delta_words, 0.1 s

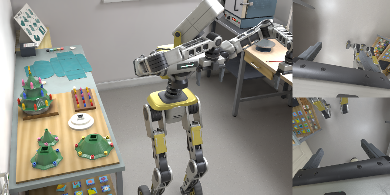R 307 789 1480, 0 100 0, 94 0 33, 110. L 706 836 1530, 0 100 0, -94 0 -33, 110. Base. Camera 1942, 0 51 86, 100 0 0

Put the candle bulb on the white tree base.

R near 1 tipaway 0 L near 1 B519500451
